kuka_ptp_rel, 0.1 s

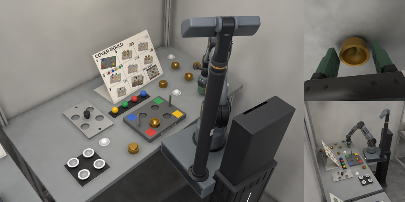R joints 39 34 110 0 36 -49, 399 -272 912, 1 -1 -100, 18 -98 1, 66. Torso joints 544. Base. Camera -555 730 1967, 63 -42 -65, -54 -84 1

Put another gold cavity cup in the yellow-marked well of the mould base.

PTP_REL {A1 0.00, A2 0.02, A3 0.05, A4 0.00, A5 -0.07, A6 0.00}
GRIP(25.8)
